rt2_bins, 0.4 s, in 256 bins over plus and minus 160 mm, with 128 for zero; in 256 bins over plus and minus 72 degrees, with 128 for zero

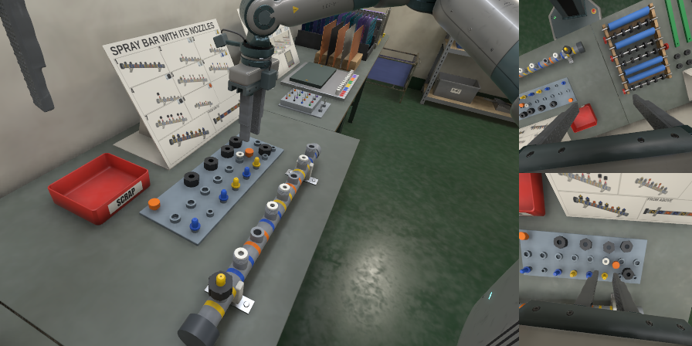R 626 -252 104, -1 0 -100, 12 -99 0, 34. L 594 221 319, 0 0 -100, 0 100 0, 128. Base. Camera 243 244 470, 45 -65 -61, -77 -63 10

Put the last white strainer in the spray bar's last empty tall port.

0 138 130 108 128 128 128 188 128 128 128 128 128 128 0 128 128 128
